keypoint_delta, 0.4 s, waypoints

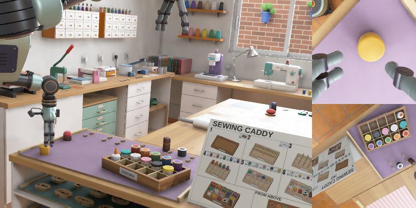R 55 23 1306, 0 100 0, -51 0 86, 126, tips 0 -75 146, 12 74 147, -12 74 147. L -408 524 1557, 0 100 0, -29 1 96, 53, tips 0 36 145, 12 -34 147, -12 -34 147. Base. Camera 1436, 2 21 98, 100 -7 0

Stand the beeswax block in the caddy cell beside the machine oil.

R500500500501500500501500500t500500500i500500500m500500500 L482503507501500496499500504t500500500i500500500m500500500 B500500501
